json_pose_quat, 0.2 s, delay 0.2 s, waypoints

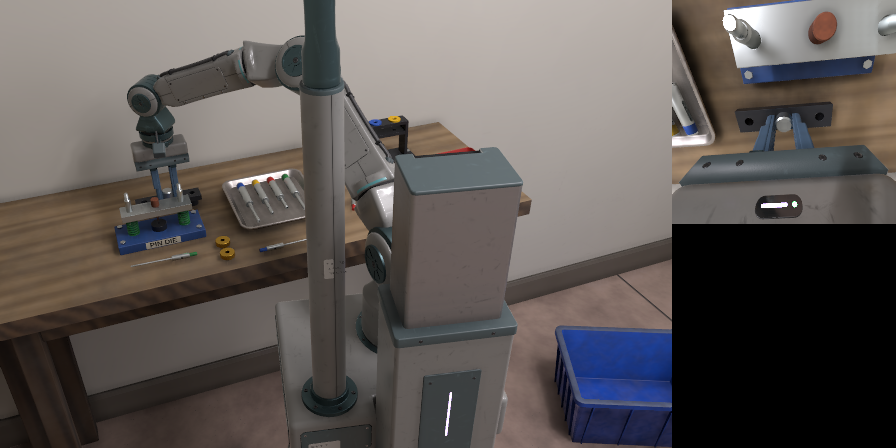R 496 426 46, 0 -1 -100, -22 98 -1, 23. Base. Camera -820 242 808, 82 -12 -56, -15 -99 -1
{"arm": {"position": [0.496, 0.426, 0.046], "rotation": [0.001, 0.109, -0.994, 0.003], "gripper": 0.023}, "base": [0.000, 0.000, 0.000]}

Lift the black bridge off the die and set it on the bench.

{"arm": {"position": [0.495, 0.426, 0.042], "rotation": [0.003, 0.112, -0.994, 0.002], "gripper": 0.040}}
